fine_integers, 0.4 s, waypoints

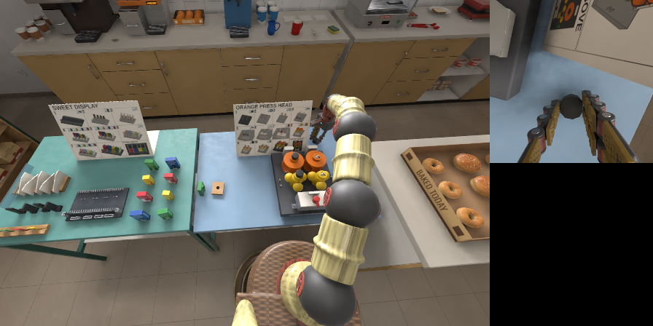R 804 -194 43, 2 0 -100, 89 46 2, 34. Base. Camera 53 193 926, 53 3 -85, 6 -100 0
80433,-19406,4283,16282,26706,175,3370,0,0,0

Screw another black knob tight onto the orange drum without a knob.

78097,-18819,12453,10615,29475,67,2472,8,9,0
